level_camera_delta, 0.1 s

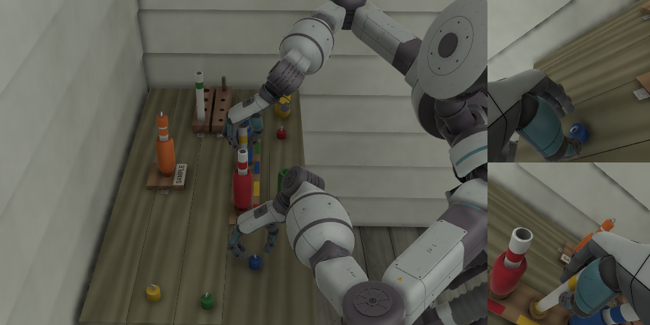R -6 1060 1500, -2 100 2, -100 -2 3, 16, tips 22 39 153, 34 73 155, 9 76 154. L 25 1175 1175, 0 100 0, 99 0 15, 47, tips 21 -24 153, 34 -92 155, 9 -92 154. Base. Camera 1240, 0 60 80, 100 0 0

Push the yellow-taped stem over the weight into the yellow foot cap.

R501515498501500501485t501522493i498490497m499489495 L500500500500500500501t500500500i500500500m500500500 B500500500
